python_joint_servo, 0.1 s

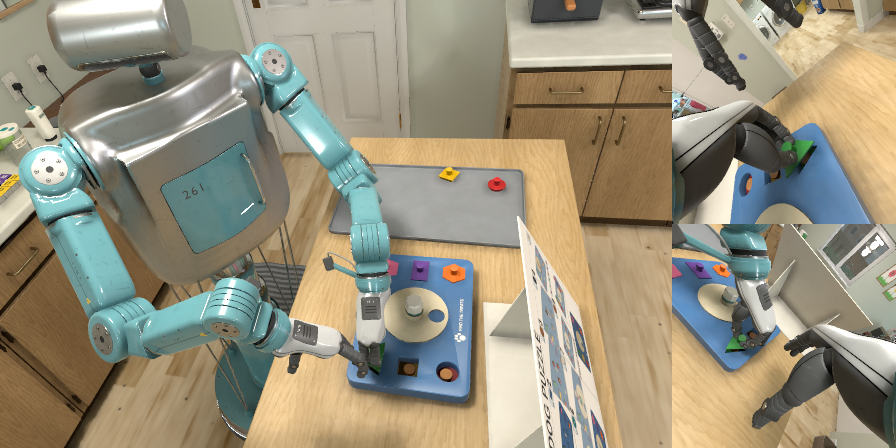R joints 47 13 -31 90 41 -84 -8, 542 -74 162, 0 0 -100, 70 71 0, 96, tips 15 -12 123, 21 106 124, 4 106 125. L joints 42 11 -40 83 35 -70 -6, 532 37 70, 0 1 -100, -72 70 1, 8, tips 15 -36 124, 23 -59 125, 6 -59 124. Torso joints 402. Base. Camera 931 -263 883, -60 41 -68, 66 74 -14
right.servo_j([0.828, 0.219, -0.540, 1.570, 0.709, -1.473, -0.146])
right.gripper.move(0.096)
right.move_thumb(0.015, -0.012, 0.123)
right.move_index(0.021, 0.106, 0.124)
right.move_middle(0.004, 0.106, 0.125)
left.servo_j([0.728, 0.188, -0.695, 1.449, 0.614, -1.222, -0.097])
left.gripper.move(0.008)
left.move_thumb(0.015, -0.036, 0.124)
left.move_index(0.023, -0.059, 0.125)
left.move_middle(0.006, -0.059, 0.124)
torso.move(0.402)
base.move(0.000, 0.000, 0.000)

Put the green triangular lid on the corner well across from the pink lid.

right.servo_j([0.828, 0.219, -0.539, 1.571, 0.710, -1.474, -0.146])
left.servo_j([0.725, 0.194, -0.707, 1.448, 0.619, -1.201, -0.090])
left.gripper.move(0.000)
left.move_thumb(0.016, -0.049, 0.120)
left.move_index(0.022, -0.052, 0.122)
left.move_middle(0.006, -0.053, 0.122)
